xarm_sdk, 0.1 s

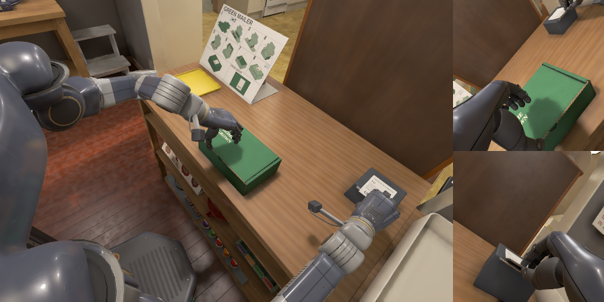R 732 -283 951, 74 10 -67, 66 9 74, 0, tips 15 44 123, 21 55 125, 4 56 125, -12 53 122, -28 53 109. L 446 68 991, 9 2 -100, -98 17 -9, 66, tips 15 -6 124, 21 -87 125, 4 -87 125, -12 -88 122, -27 -90 109. Base. Camera 204 -292 1485, 37 51 -77, 86 -51 7
right.set_servo_cartesian([732.2, -283.2, 951.4, 132.0, 0.2, 97.9])
right.set_gripper_position(0)
right.move_thumb(15.2, 43.7, 123.4)
right.move_index(21.4, 55.4, 125.5)
right.move_middle(4.4, 55.9, 124.8)
right.move_ring(-12.3, 53.1, 121.7)
right.move_little(-28.0, 52.9, 109.2)
left.set_servo_cartesian([446.4, 67.9, 990.8, -174.9, 2.1, -99.8])
left.set_gripper_position(583)
left.move_thumb(14.9, -6.2, 124.5)
left.move_index(20.8, -86.9, 125.4)
left.move_middle(4.3, -87.2, 125.3)
left.move_ring(-12.4, -87.9, 121.6)
left.move_little(-27.3, -89.7, 108.8)
base.move(0.0, 0.0, 0.0)

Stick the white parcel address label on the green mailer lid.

right.set_servo_cartesian([722.3, -284.4, 989.4, 132.6, 0.0, 97.9])
right.move_thumb(16.7, 55.2, 118.9)
right.move_index(20.3, 46.4, 121.8)
right.move_middle(4.7, 51.7, 123.0)
right.move_ring(-11.8, 49.8, 119.9)
right.move_little(-27.9, 53.6, 109.2)
left.set_servo_cartesian([444.5, 67.9, 991.9, -174.8, 2.0, -99.8])
left.set_gripper_position(589)
left.move_thumb(14.9, -6.1, 124.5)
left.move_index(20.8, -86.8, 125.4)
left.move_ring(-12.4, -88.1, 121.7)
left.move_little(-27.2, -89.7, 108.8)
base.move(-0.2, 0.1, 0.0)
